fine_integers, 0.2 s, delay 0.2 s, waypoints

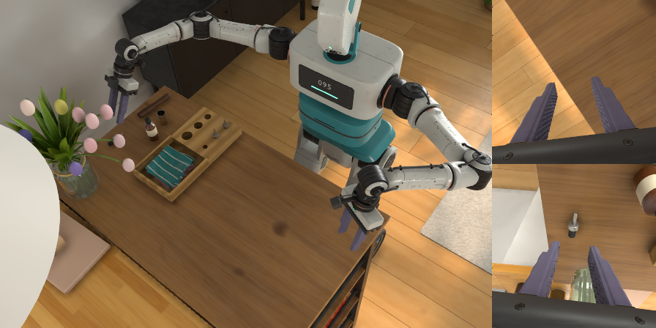R 551 -617 1050, 49 -5 -87, 10 100 0, 42. L 480 312 1063, 15 -8 -99, -43 -90 0, 51. Base. Camera 1119 608 2344, -42 -44 -80, -63 77 -9
55117,-61650,105049,1243,26189,-381,4209,48026,31220,106256,30150,-6743,2607,5096,0,0,0

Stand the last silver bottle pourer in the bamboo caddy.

56989,-62204,100071,1212,26190,-386,3809,48070,31198,106290,30150,-6743,2607,5096,1,3,6
